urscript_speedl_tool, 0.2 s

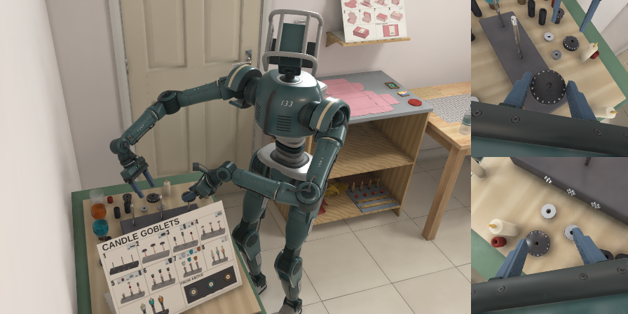R -324 1184 1497, 47 86 -20, -41 1 -91, 71. L -143 1126 1403, -68 70 23, 32 -1 95, 54. Base. Camera 2115, 2 56 83, 100 -3 0

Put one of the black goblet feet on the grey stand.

speedl(in_tool([0.000, 0.000, 0.000, 0.00, 0.00, 0.00]), a=5) # right
rq_move(90) # right
speedl(in_tool([-0.091, -0.004, 0.086, 0.00, 0.00, 0.00]), a=5) # left
rq_move(151) # left
set_base([0.000, 0.000, 0.00])
